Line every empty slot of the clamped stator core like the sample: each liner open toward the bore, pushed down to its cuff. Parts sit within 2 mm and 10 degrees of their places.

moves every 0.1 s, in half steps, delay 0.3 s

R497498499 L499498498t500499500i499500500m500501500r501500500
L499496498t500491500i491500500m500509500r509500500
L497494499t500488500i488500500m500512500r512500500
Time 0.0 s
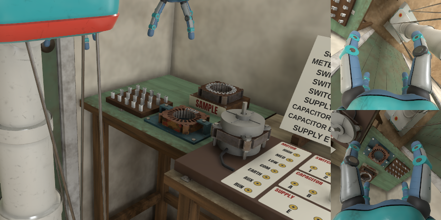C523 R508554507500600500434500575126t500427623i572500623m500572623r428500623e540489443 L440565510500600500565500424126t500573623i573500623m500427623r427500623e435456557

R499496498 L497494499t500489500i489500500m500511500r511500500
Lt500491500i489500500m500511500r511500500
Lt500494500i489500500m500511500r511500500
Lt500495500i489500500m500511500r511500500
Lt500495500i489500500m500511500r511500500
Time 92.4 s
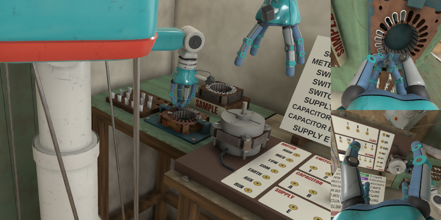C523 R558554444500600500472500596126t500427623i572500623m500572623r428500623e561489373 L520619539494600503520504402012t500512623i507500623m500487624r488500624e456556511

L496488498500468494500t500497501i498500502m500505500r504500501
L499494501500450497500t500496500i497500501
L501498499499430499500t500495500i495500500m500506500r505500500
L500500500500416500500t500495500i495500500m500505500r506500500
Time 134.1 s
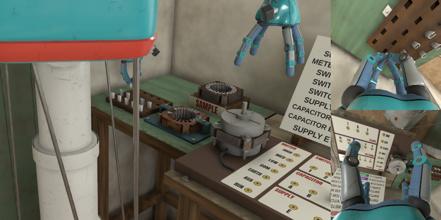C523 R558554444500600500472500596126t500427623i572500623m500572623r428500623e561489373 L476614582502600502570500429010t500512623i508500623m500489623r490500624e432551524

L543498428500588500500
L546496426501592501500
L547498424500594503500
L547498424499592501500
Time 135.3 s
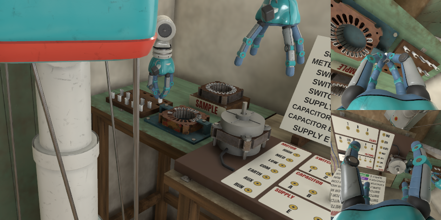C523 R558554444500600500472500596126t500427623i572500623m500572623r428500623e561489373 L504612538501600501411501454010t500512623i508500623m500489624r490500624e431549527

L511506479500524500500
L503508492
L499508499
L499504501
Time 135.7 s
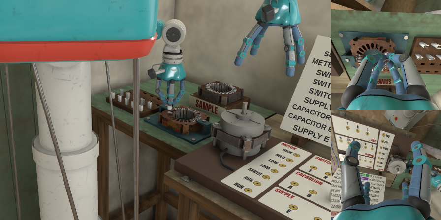C523 R558554444500600500472500596126t500427623i572500623m500572623r428500623e561489373 L510613528500600500400500497010t500512623i508500623m500489623r490500624e438549529

hold
hold
hold
hold
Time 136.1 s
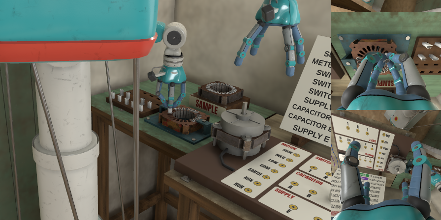C523 R558554444500600500472500596126t500427623i572500623m500572623r428500623e561489373 L511615527500600500400500498010t500512623i508500623m500489623r490500624e439549529

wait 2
L500502497506492503500t500490494i489500494m501515491r514500492
L499508496508486506500t500482489i479500486m501525483r524500484
L499508496507490505500t500477483i471500477m501532474r532500474
L499508499t500477484i472500478m501532474
L497512500m501532475r531500475
L496518498i474500479m501532475
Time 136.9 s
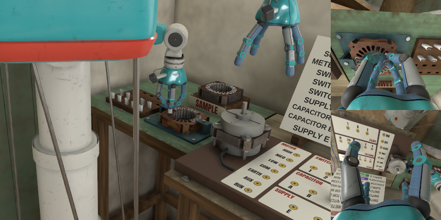C523 R558554444500600500472500596126t500427623i572500623m500572623r428500623e561489373 L511616527498600503400498493008t500511623i507500622m500489623r491500623e440550528

L496522498m501532475
L496524498
L493522498
L493518498t500479485i472500476m500531476
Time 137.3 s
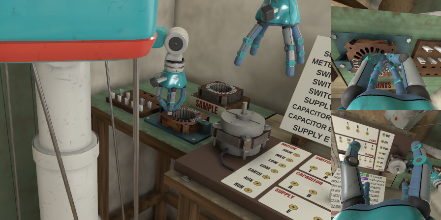C523 R557554444500600500472500596126t500427623i572500623m500572623r428500623e561489373 L511618527498600505400498492007t500510622i506500622m500490622r491500623e441550527

hold
hold
hold
hold
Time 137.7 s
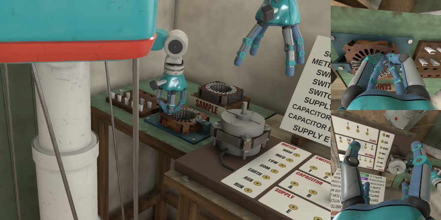C523 R557554444500600500472500596126t500427623i572500623m500572623r428500623e561489373 L511620527498600505400499492007t500510622i505500622m500490622r491500623e441551526

hold
L496504498t500483490i478500484m500525484r525500483
L499498499t500494497i492500495m500509495r509500495
L499498499t500501500i501500500m500499500r499500500
L499494499t500502500i502500500m500498500r498500500
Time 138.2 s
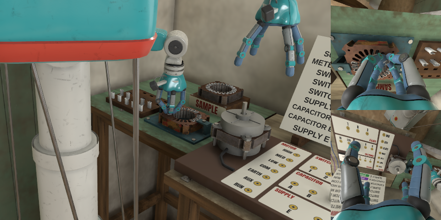C523 R557554444500600500472500596126t500427623i572500623m500572623r428500623e561489373 L511620527498600505400499492007t500510622i505500622m500490622r491500623e441551526

L497482500497502500500t500503500i503500500m500497500r497500500
L497468503494506497500r498500499
L497468503493510495500t500502499i502500499m500498499
L496476501493506495500t500496500i498500501m500504500r506500499
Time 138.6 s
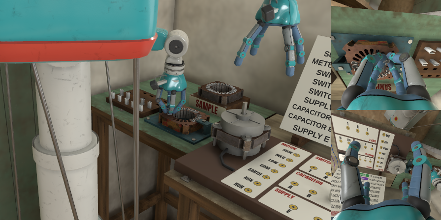C523 R558554444500600500472500596126t500427623i572500623m500572623r428500623e561489373 L511619527497600505400498492011t500513623i507500622m500488623r489500624e441551526

L497486500494482497500r505500500
L499494501499454499500
L499500499500430500500t500496500i495500500m500505500r505500500
L499500499500416500500t500496500i495500500m500505500r505500500
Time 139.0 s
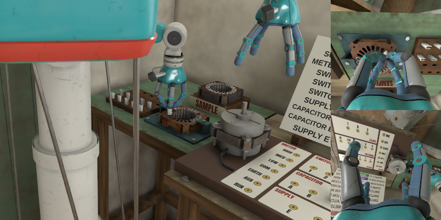C523 R558554444500600500472500596126t500427623i572500623m500572623r428500623e561489373 L510614527500600500400500497015t500514622i509500622m500486623r488500623e439549529

L499502499500422503500t500495500m500505500r505500500
L499504499500438503500t500495500m500507499
L500504500500464500500t500494500r504500499
L497504500t500494497i491500496m500509496r509500496
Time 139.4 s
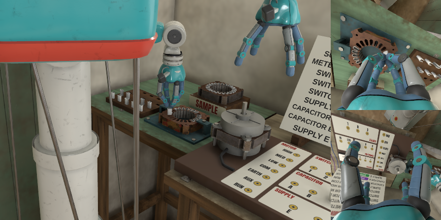C523 R558554444500600500472500596126t500427623i572500623m500572623r428500623e561489373 L510614527501600499412501452006t500509623i507500624m500491624r493500624e438553522

L497506500t500493496i491500495m500510495r510500495
L496510498i492500496r508500496
L496514498i491500495m500510495r509500495
L494520497
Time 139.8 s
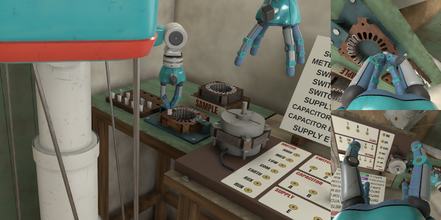C523 R558554444500600500472500596126t500427623i572500623m500572623r428500623e561489373 L510615527500600499431500428003t500508625i506500625m500492625r493500625e438555517

L494526497
L493530498i492500496m500509496r508500496
L493530498
L493528498t500494497
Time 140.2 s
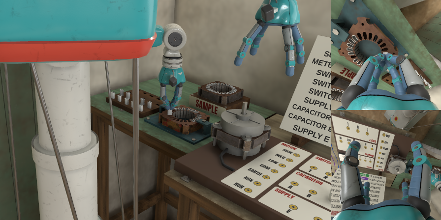C523 R557554444500600500472500596126t500427623i572500623m500572623r428500623e561489373 L511616527502600500431501428002t500508624i506500625m500493625r494500624e438555517

L493528498m500508496
L493528498
L493526498r507500496
L492528497i493500496
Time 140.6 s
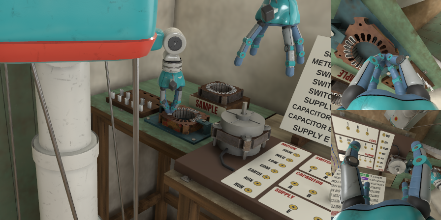C523 R557554444500600500472500596126t500427623i572500623m500572623r428500623e561489373 L511619527502600500431501428002t500508624i506500624m500493625r494500624e439555517

Lm500507496
Lt500495496i494500496
Lt500495497r506500497
Lt500495497r506500497
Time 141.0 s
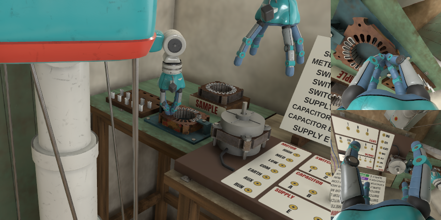C523 R557554443500600500472500596126t500427623i572500623m500572623r428500623e561489373 L511620527502600500430502428001t500508624i505500624m500493624r494500623e439556516

Li494500497m500506497
L493512498
L492498500t500495497i495500497r505500497
L490478501499498501500t500499498i499500498m500502498r501500498
L488460508500492500500t500506499i507500499m500494499r493500499
L473466527499474499500t500510500i512500500m500489500r488500500
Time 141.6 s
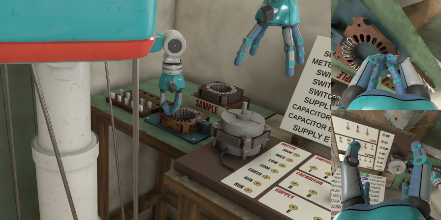C523 R557554444500600500472500596126t500427623i572500623m500572623r428500623e561489373 L511620527501600500430501428002t500508624i506500623m500492623r494500623e439556516

L455486552494454497500t500509500i512500500
L436498575492432494500i508500501
L421500591489416494500t500502500m500497500
L414498598487410495500t500499500i501500500r499500500
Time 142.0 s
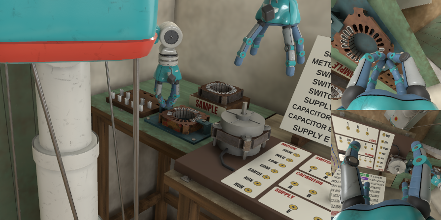C523 R558554444500600500472500596126t500427623i572500623m500572623r428500623e561489373 L506615531502600499441500419015t500514623i513500622m500486623r487500622e436555517

L413498601486408497500t500499500m500501500
L413500601486408499500i499500500r501500500
L414502598484410501500
L424504589484420501500m500501500
